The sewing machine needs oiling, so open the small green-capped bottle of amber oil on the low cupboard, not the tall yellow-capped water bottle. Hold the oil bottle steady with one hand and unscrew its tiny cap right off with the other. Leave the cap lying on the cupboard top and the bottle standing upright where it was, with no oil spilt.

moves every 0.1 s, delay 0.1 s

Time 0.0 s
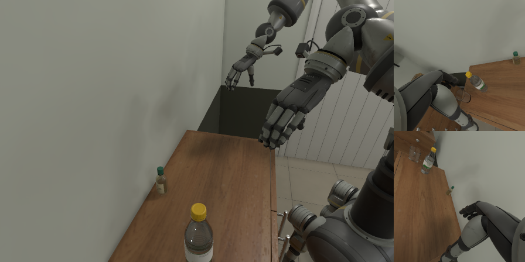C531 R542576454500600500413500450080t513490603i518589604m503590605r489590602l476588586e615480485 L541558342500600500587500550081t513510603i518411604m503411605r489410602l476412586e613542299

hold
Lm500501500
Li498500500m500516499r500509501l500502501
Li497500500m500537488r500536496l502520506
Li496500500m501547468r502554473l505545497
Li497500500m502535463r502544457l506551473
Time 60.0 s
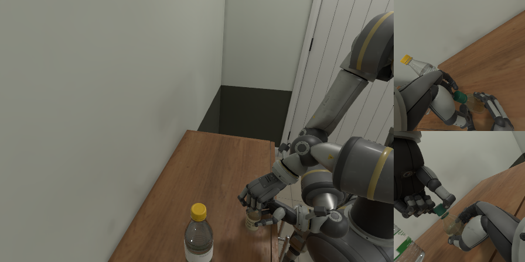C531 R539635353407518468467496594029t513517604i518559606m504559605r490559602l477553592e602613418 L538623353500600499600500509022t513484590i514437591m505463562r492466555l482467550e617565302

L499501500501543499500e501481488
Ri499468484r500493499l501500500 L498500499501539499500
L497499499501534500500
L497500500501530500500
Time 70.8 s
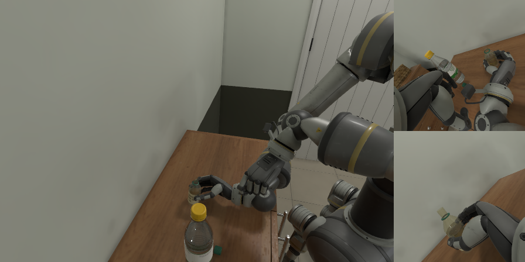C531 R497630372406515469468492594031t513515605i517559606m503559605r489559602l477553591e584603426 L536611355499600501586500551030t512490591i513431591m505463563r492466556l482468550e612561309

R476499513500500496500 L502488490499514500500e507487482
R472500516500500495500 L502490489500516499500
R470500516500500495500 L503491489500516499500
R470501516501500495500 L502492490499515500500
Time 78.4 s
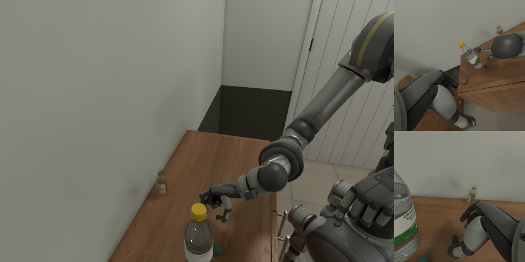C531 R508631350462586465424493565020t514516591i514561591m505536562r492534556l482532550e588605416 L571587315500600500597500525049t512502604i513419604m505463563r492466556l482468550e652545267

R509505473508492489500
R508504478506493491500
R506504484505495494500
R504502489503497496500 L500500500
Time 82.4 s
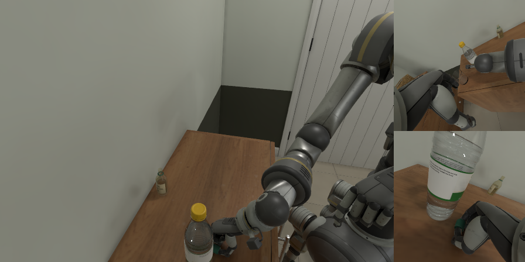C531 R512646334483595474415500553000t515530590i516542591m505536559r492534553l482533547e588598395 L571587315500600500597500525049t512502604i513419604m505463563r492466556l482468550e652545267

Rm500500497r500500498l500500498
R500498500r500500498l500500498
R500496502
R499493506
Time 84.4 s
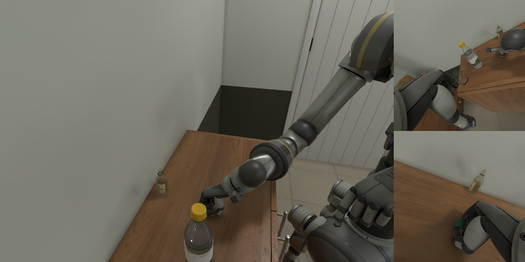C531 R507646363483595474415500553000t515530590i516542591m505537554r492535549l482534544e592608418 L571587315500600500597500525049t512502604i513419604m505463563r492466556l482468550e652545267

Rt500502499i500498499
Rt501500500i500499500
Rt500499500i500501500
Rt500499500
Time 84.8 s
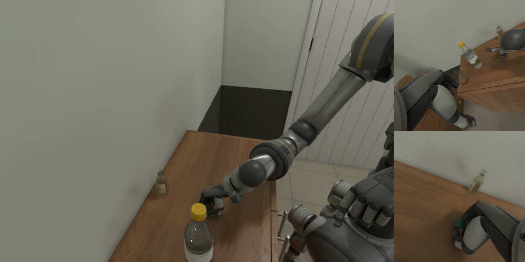C531 R507646363483595474415500553000t515529590i516542592m505537554r492535549l482534544e592608418 L571587315500600500597500525049t512502604i513419604m505463563r492466556l482468550e652545267

Rt500499500i500502500
Rt500499500
Rt500495500i499505500
Rt499492500i498511500m500500503r500499503l500500501
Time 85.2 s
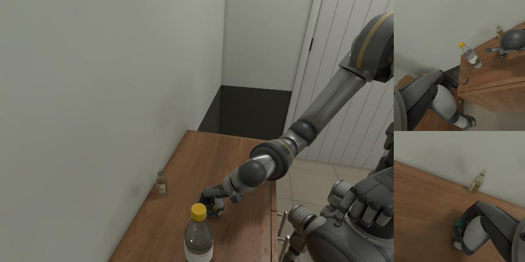C531 R507646363483595474415500553000t515528590i516544591m505537554r492535549l482534544e592608418 L571587315500600500597500525049t512502604i513419604m505463563r492466556l482468550e652545267

Rt499489501i498513500m500500502r500499504l500499504
Rt498489501i498513500m500498504r500500503
Rt498489501i499512500m500500505r500500502
Rt499490501i499511500m500500505r500500502
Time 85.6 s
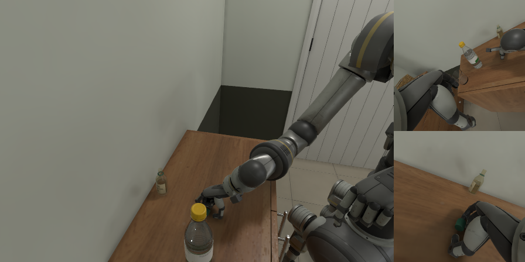C531 R507646363483595474415500553019t513516591i514559592m505536558r492534552l482533547e592608418 L571587315500600500597500525049t512502604i513419604m505463563r492466556l482468550e652545267

Rt499494500l500500501
Rt499498499r500500502l500500501
Rt500501499l500500501
Rt501502499l501499502
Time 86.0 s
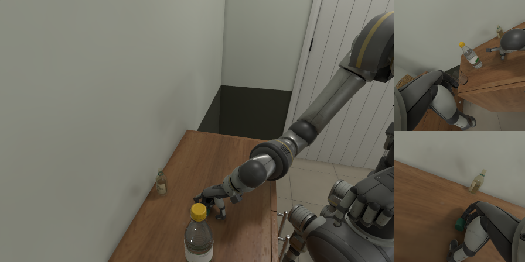C531 R507646363483595474415500553031t512509591i513568592m505537562r492534555l482533548e592608418 L571587315500600500597500525049t512502604i513419604m505463563r492466556l482468550e652545267

hold
hold
R500498500
R501495501
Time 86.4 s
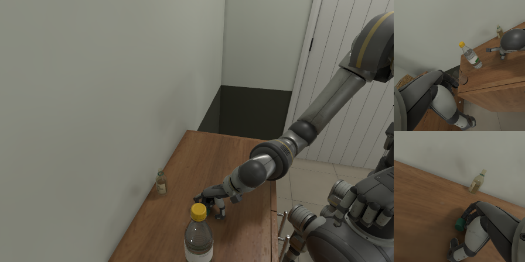C531 R507646363483595474415500553029t513510591i513568592m505537562r492534555l483532550e592608418 L571587315500600500597500525049t512502604i513419604m505463563r492466556l482468550e652545267

R502490503
R503486505e504503503
R505480507e506504503
R508475509t500498500i500502500e507505505
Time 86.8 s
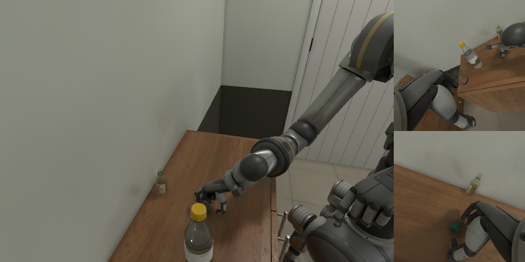C531 R508641365483595474415500553029t513510591i513568592m505537562r492534555l483532550e592608419 L571587315500600500597500525049t512502604i513419604m505463563r492466556l482468550e652545267

R511471512t500495504i499505504e507505506
R512468515t499492508i499508508e507505506
R513466516t500490511i500510511e507504506
R514466515t500490510i501507510e505503504
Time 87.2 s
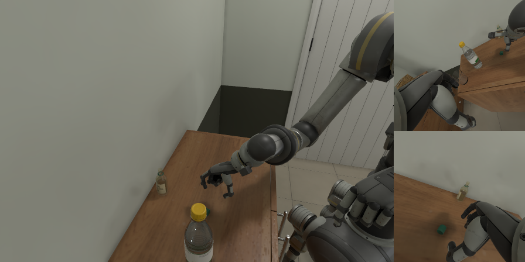C531 R513627371483595474415500553039t513504597i512576598m505537562r492534555l483532550e595611422 L571587315500600500597500525049t512502604i513419604m505463563r492466556l482468550e652545267

R513469514t502494506i501505506e504502503
R511475512t500498502i500502502e502501501
R508482508t499499500e501500500
R505488505
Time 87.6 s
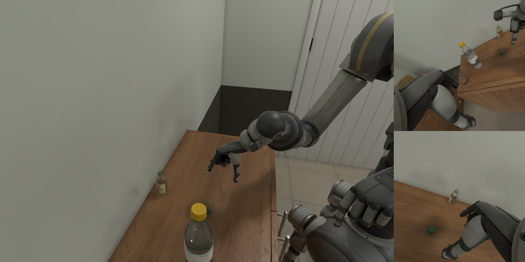C531 R518614376483595474415500553050t514497605i513583606m505537562r492534555l483532550e597612423 L571587315500600500597500525049t512502604i513419604m505463563r492466556l482468550e652545267

R502494503
hold
hold
hold
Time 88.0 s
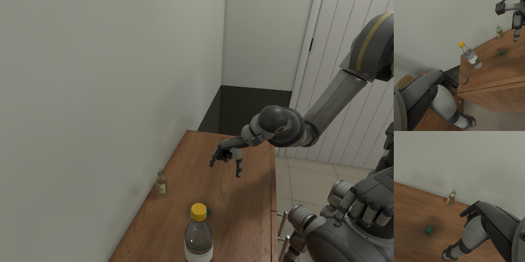C531 R519612378483595474415500553052t512495604i513583605m505537562r492534555l483532550e597611423 L571587315500600500597500525049t512502604i513419604m505463563r492466556l482468550e652545267

hold
hold
hold
hold
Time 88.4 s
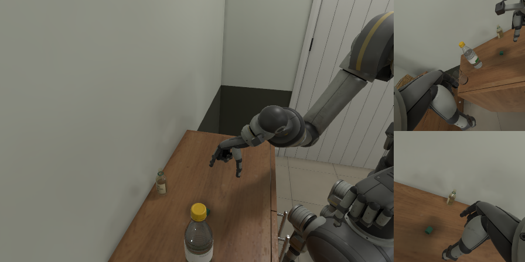C531 R519612377483595474415500553052t512495604i513583605m505537562r492534555l483532550e597611423 L571587315500600500597500525049t512502604i513419604m505463563r492466556l482468550e652545267

hold
hold
hold
hold
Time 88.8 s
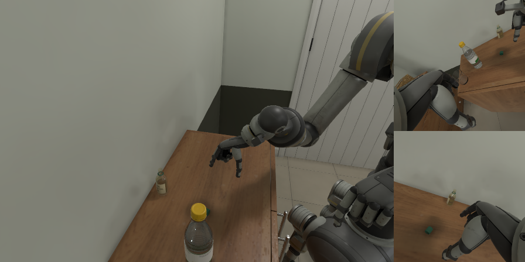C531 R519612377483595474415500553052t512495604i513583605m505537562r492534555l483532550e597611423 L571587315500600500597500525049t512502604i513419604m505463563r492466556l482468550e652545267

hold
hold
hold
hold
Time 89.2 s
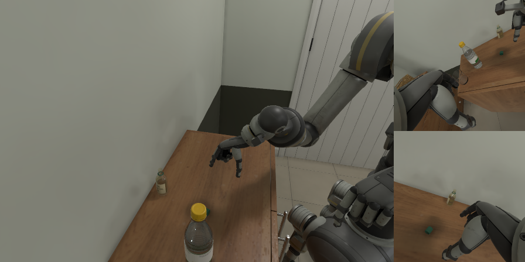C531 R519612377483595474415500553052t512495604i513583605m505537562r492534555l483532550e597611423 L571587315500600500597500525049t512502604i513419604m505463563r492466556l482468550e652545267

done
